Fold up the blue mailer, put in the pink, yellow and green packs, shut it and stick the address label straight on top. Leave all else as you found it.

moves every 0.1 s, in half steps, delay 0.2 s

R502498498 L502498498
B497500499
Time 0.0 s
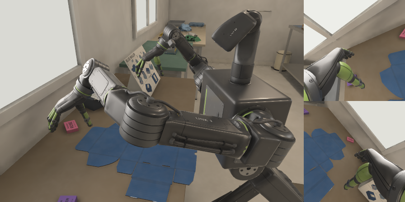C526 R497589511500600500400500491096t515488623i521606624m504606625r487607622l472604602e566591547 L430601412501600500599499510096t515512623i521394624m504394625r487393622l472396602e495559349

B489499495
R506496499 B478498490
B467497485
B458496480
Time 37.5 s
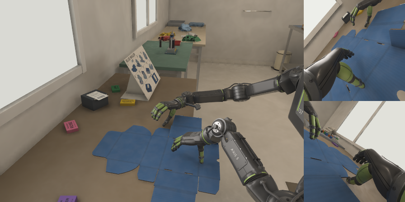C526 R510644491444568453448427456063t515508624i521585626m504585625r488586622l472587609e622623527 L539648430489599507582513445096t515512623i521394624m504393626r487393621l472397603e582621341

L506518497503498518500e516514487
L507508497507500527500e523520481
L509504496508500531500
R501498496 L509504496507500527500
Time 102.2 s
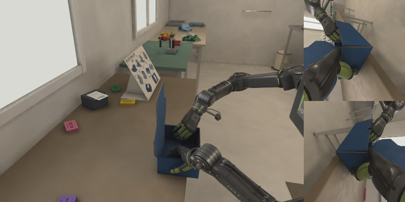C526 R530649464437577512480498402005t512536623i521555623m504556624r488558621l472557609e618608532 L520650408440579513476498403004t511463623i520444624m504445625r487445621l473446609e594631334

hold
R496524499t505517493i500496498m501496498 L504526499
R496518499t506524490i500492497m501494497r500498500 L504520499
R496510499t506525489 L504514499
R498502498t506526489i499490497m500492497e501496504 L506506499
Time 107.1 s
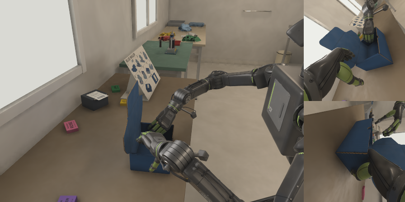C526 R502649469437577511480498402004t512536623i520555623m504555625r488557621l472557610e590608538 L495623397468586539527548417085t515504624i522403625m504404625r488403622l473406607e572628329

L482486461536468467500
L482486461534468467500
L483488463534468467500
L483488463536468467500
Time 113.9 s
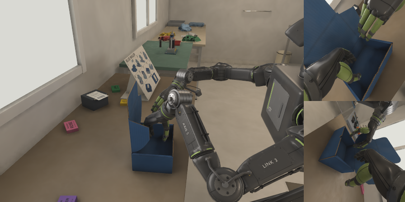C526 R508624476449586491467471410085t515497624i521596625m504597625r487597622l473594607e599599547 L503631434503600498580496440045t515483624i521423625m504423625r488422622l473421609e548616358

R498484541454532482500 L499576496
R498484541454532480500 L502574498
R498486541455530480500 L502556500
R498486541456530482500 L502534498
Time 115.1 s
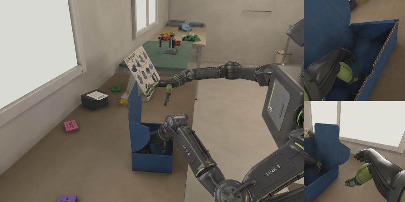C526 R502617500457565437413451508085t515497624i521596625m504597625r487597622l473594607e614600554 L502652435501600500580499440043t515483624i521425625m504424625r488422622l473421609e555626356

R434506517454532480500 Li501496501m501497501
R434508517455532480500
R434508517455532480500 Li500495501
R434508515454532480500 Lm500497501
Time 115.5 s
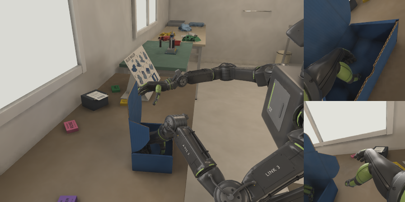C526 R488618503450549429414472542085t515497624i521596625m504597625r487597622l473594607e605603549 L502652435501600500580499440044t516483624i521425625m504424625r488422622l473421609e555626356

R443506499462524483500 Lt499500500
R451504479471514487500 Li500494501m500496501
R464500450484500493500
R478498429496488499500 Lt499500501
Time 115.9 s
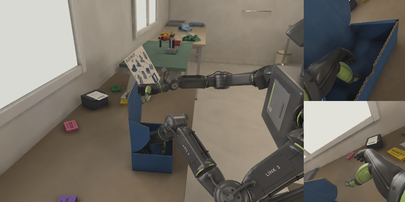C526 R475619503442534426420498561085t515497624i521596625m504597625r487597622l473594607e596612540 L502652435501600500580499440044t515483624i521425625m504424625r488422622l473421609e555626356

R511496439500480500500 Li501493502
R539498460500478500500 Lm499496502
R555496469500478500500e528482529 Li500493501
R556496465500478500500 Lt498500500i500492501m499498501
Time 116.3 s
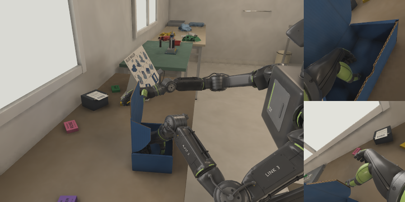C526 R476618491452533419414500550084t514498625i521596625m504597625r487597622l473594607e593611539 L502652435501600500580499440044t516483625i521425626m504422625r488422622l473421609e555626356

R549496458500480500500 Li501491500
R542500451502482500500t501496499
R530498443500488500500t502494499
R515496438500492500500t502492499 Lt499500499i501493500
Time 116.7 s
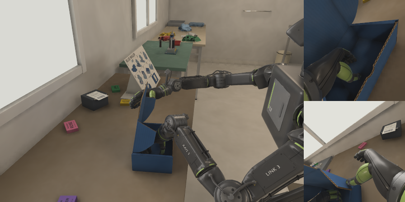C526 R488618482465534413407499537080t514502625i521596625m504597625r487597622l473594607e598610542 L502652435501600500580499440045t515483625i521423626m504422625r488422622l473421609e555626356

R496496436500494500500t502492499 Lm500499501
R476498439500494500500 Li500494500
R458500449500492500500
R446502461500490500500
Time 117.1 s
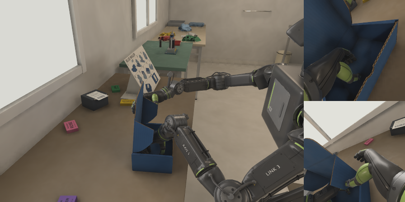C526 R488618470470533411405499532088t515494624i521596625m504597625r487597622l473594607e593611538 L502652435500600500580500440046t515483624i521422625m504422625r488422622l473421609e555626356

R445502476502490500500 Li500497500
R448502485502492500500t500502500 Lt500495500i500502500m500501500
R452500493500494500500t499504501 Lt501490499i500505500m500502500
R457500496500496500500t499506501 Lt501489499i500506500m500503500
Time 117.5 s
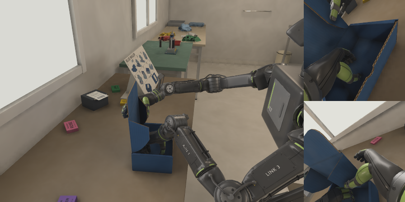C526 R476618463478534409403500524091t517491623i521596625m504597625r487597622l473594607e583611528 L502652435500600500580500440046t515484624i521421625m504422625r488422622l473421609e555626356

R462500501502496502500t498507501
R470500504t498507501 Lt500497500
R497498505500502500500t498507501 Lt500502500m500501500
R526498509500506500500t498507502e526496540 Lt500504500i499503500
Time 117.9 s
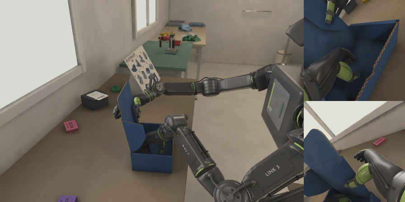C526 R469618463480534408402500521088t516493623i521596625m504597625r487597622l473595607e576612519 L501652435500600501580500439036t516475623i521423625m504424625r488422622l473421609e555626356

R552498517500510500500t499507502 Lt499505501i499502500m500500501
R566498524500512500500 Lt499505501
R564498537500512500500l499503499 Li500501500
R552498549500510500500 Lt500506501m500499500
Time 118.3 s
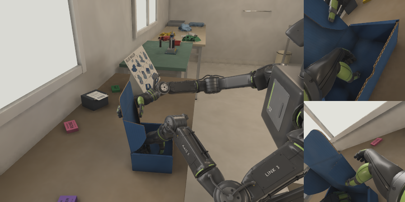C526 R478618467474534410404499527083t515499625i521596625m504597625r487597622l473595607e584610531 L501652435500600501580500440037t516476623i521423625m504424625r488422622l473421609e555626356

R536498562500508500500t500501500
R525498569498506500500t500497499
R518498572
R515498566
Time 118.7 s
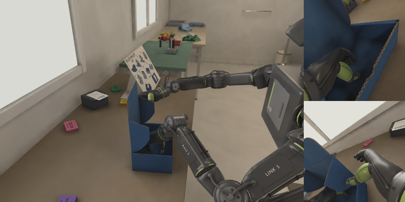C526 R486618480468534411406499534082t515500625i521596625m504597625r487597622l472598606e595609541 L501652435500600500580500440038t516476623i521423625m504424625r488422622l473421609e555626356

R510498541 Li500501501
R504500511t501499500
hold
hold
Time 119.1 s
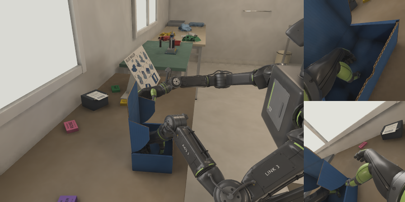C526 R488618490468533411406499534085t515497625i521596625m504597625r487597622l472598606e599610543 L501652435500600500580500440039t516478624i521423625m504424625r488422622l473421609e555626356

R500498498
hold
R502494498 L507518493
R502482498e501476504 L507506493e502488502
R500464498e501458504 L505486493t500503500e502470502
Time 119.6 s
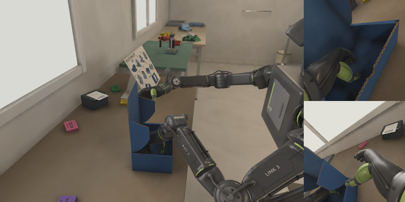C526 R488618490468533411406500534085t515497625i521596625m504597625r487597622l472598606e599610543 L502652435501600500580500440041t516479624i521423625m504424625r488422622l473421609e555626356

R500448498e498452502 L503464495t500503500e499456504
R504446497e498454500 L504446497e495452505
R504510497e501506494 L504510497e506502499
Re497534496 L502534498e502532500
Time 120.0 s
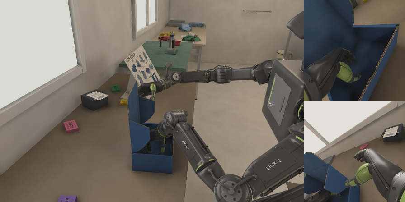C526 R487609490468533411406499534085t515497625i521596625m504597625r487597622l472598606e599600544 L502646435502600498580497440044t515483624i521424626m504424625r488422622l473421609e555618356

hold
hold
hold
R504498497 L502498498
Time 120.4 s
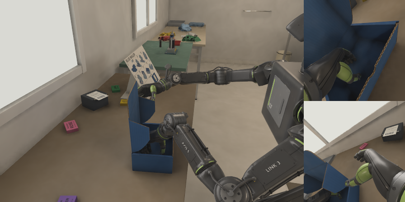C526 R487613490468533411406499534085t515497625i521596625m504597625r487597622l472598606e599604544 L502650435502600498580497440044t515483624i521424626m504424625r488422622l473421609e555622356

R502486498e500488498 L502486498e502488500
R502468498e498470498 L502468500e500470500
R502452498e498458498 L502454500e498458500
R502448498e498456500 L502448498e498456500
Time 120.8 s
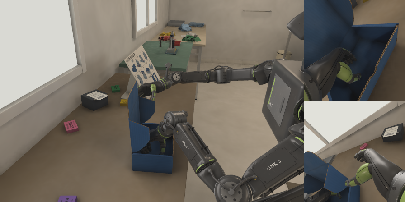C526 R487610490468533411406499534085t515497625i521596625m504597625r487597622l472598606e599601544 L502647435502600498580497440044t515483624i521424626m504424625r488422622l473421609e555619356

R502450498e498458498 L502450498e498458500
R504458497e500462498 L502458498e500460500
R502470498e499468496 L502472498e504466499
Re499484496 Le504482499
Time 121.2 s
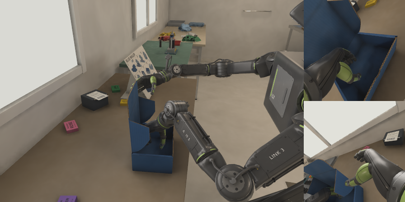C526 R488600490468533411406500534085t515497625i521596625m504597625r487597622l472598606e599591544 L502637435502600498580497440044t515483624i521424626m504424625r488422622l473421609e555610356

hold
R504500497
hold
hold
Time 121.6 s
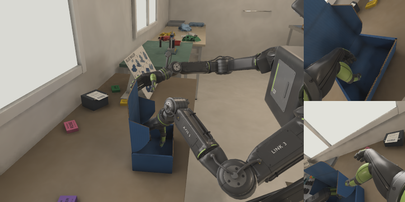C526 R487598490468533411406500534085t515497625i521596625m504597625r487597622l472598606e599589544 L502636434503600498580497440044t515483624i521424626m504424625r488422622l473421609e555607356

L509460496500494500500
L521428492500488500500
L543432480500490500500
L567462465500494500500
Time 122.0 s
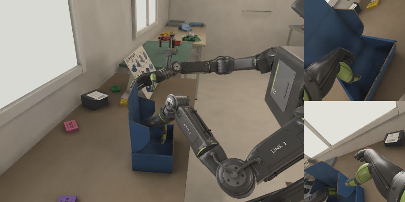C526 R487598490468533411406499534085t515497625i521596625m504597625r487597622l472598606e599589544 L505626434502600499583497444044t515483624i521424626m504424625r488422622l473421609e554605356

L579480455
L576486451
L547484438
L518480423
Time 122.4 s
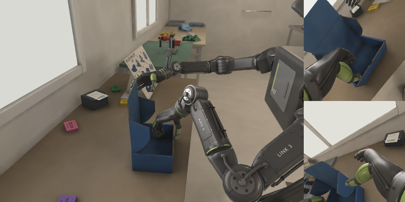C526 R488598490468533411406499534085t515497625i521596625m504597625r487597622l472598606e599589544 L519622426502600499584498446044t515483624i521424626m504424625r488422622l473421609e558606347

L504476414
L502476412
L502476414
L501476420
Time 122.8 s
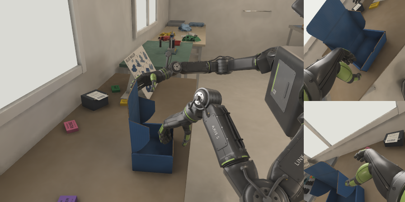C526 R487598490468533411406500534085t515497625i521596625m504597625r487597622l472598606e599589544 L521618408502600499584497446044t515483624i521424626m504424625r488422622l473421609e564603331

L501484453
L501494484
hold
hold
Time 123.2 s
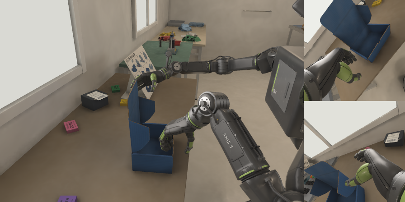C526 R488598489468533411406499534085t515497625i521596625m504597625r487597622l472598606e599589544 L521614397503600499584497445044t515483624i521424626m504424625r488422622l473421609e569599322

hold
hold
L504498499
L506498499
R502498500
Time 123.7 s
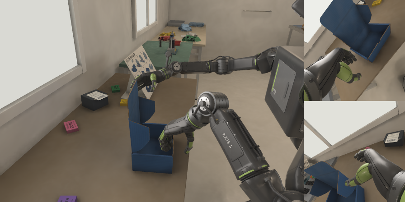C526 R488598489468533411406499534085t515497625i521596625m504597625r487597622l472598606e599589544 L521615397503600499584497445044t515483624i521424626m504424625r488422622l473421609e569599322

hold
hold
B502498502
B508493509
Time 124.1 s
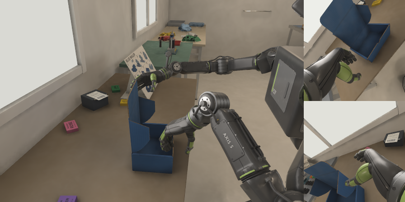C526 R487598490468533411406499534085t515497625i521596625m504597625r487597622l472598606e599589544 L521615397503600499584497445044t515483624i521424626m504424625r488422622l473421609e569599322

B516485520
B525477531
B534470539
B541465546
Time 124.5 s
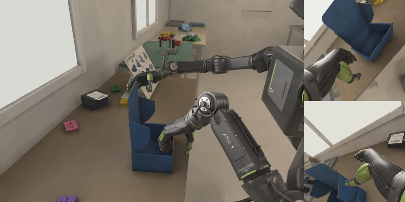C526 R477598487474533409404499527085t515497625i521596625m504597625r487597622l472598606e588590548 L518614397502600499587497451044t515483624i521424626m504424625r488422622l473421609e570599326

B545461553
B548459557
B550457559
B550458558
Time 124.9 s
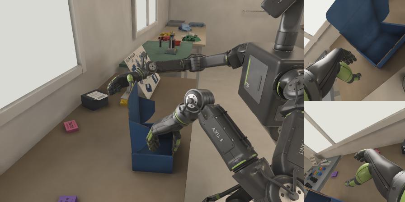C526 R452598481489533406401499511085t515497625i521596625m504597625r487597622l472598606e553590558 L506614399503600499594497466044t515483624i521424626m504424625r488422622l473421609e570599335

B547460555
B544462552
B539466546
B532472538
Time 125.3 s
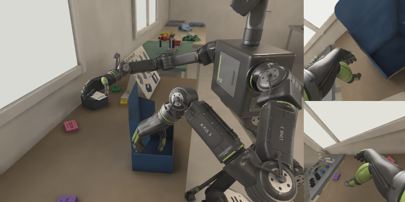C526 R430598471503533406400500497085t515497625i521596625m504597625r487597622l472598606e514589563 L495615398503600500598497480044t515483624i521424626m504424625r488422622l473421609e568599346

B525478529
B516486519
B507493509
hold
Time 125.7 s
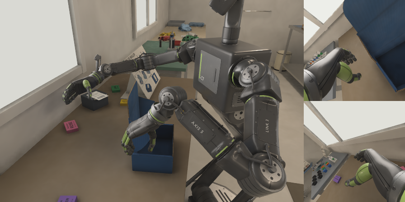C526 R417598464512533406401500487085t515497625i521596625m504597625r487597622l472598606e493589563 L489615397503600500599497489044t515483624i521424626m504424625r488422622l473421609e567599351

hold
L502498500
hold
hold
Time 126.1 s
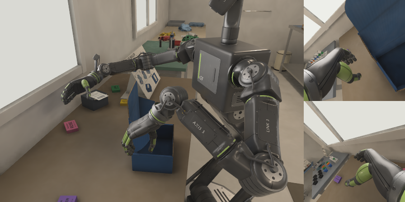C526 R418598463512533406401499487085t515497625i521596625m504597625r487597622l472598606e492589563 L490614396503600500599497490044t515483624i521424626m504424625r488422622l473421609e567599351

hold
hold
hold
hold
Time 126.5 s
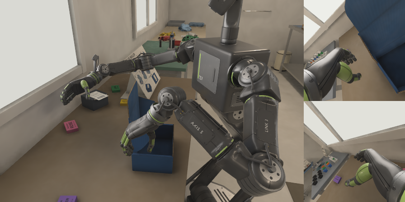C526 R417598463512533406401500487085t515497625i521596625m504597625r487597622l472598606e492589563 L489615396503600500599497490044t515483624i521424626m504424625r488422622l473421609e566599351

R492510510524496508500t500503500i500498500m500497500r500498500l500498501
R479522520546492516500t500504501i500496501m500498501
R476526525555490520500t500502500i500498501
R478528523557490520500t500505500i500496500m500498500
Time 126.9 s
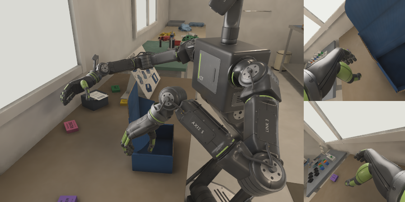C526 R415601466512549414401496484081t515499625i521595625m504595625r487595622l472596607e490586562 L489615396503600500599497490044t515483624i521424626m504424625r488422622l473421609e566599351

R478528523557490520500t500510500i500494500m500497499
R478528523555490520500t500498500i500502500m500500499
R480530522555490520500m500501500
R480530522555490520500e480466471
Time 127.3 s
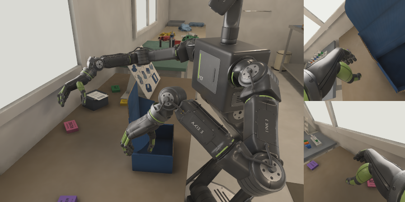C526 R409610472507584446404491472075t515503625i521592626m504594625r487595622l472596607e486579557 L489615396503600500599497490044t515483624i521424626m504424625r488422622l473421609e566599351

R479532520555490520500t500498499e479470465
R479532520557490520500
R481534518557490520500
R479534520555490520500
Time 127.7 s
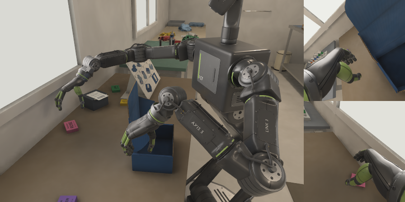C526 R404617478498598480408491463080t515499624i521595626m504594625r487595622l472596607e482573551 L489615396503600500599497490044t515483624i521424626m504424625r488422622l473421609e566599351

R479536520555490520500
R480538522555490520500
R481538520555490520500
R483536519550490519500
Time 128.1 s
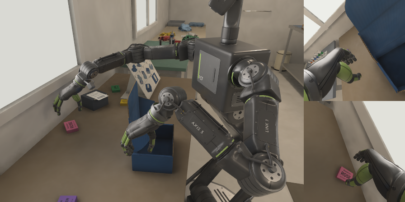C526 R398627485482595526412496452080t515499624i521595626m504594625r487595622l472596607e479572542 L489615396503600500599497490044t515483624i521424626m504424625r488422622l473421609e566599351

R490520512533494512500e494500467
hold
R502496502
hold
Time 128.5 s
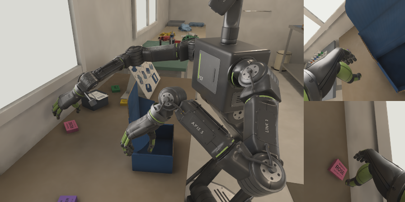C526 R396630487474586543414500449080t515499624i521595626m504594625r487595622l472596607e478572536 L489615396503600500599497490044t515483624i521424626m504424625r488422622l473421609e566599351

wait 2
R502498502
R505498503
hold
R505496503
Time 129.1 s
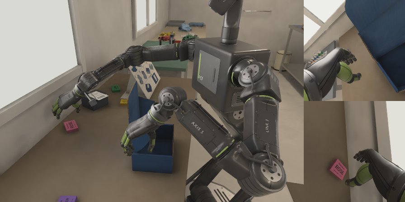C526 R396630487474587543414500449080t515499624i521595626m504594625r487595622l472596607e478572536 L489615396503600500599497490044t515483624i521424626m504424625r488422622l473421609e566599351

hold
hold
R498530509500504500500
R493560518500506500500
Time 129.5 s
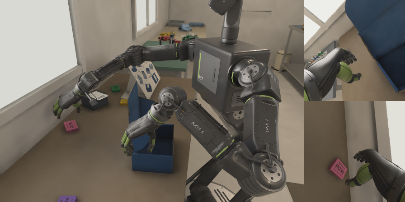C526 R396630488474587543414500449080t515499624i521595626m504594625r487595622l472596607e478572537 L489615396503600500599497490044t515483624i521424626m504424625r488422622l473421609e566599351

R494572520500506500500
R492564520500506500500
R495554517
R497544515
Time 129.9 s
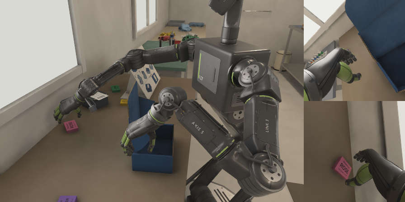C526 R395642491476587544412500452080t515499624i521595626m504594625r487595622l472596607e479580534 L489615396503600500599497490044t515483624i521424626m504424625r488422622l473421609e566599351

R500530508
R500516502
R502508502
R503506504500500500500i502500499
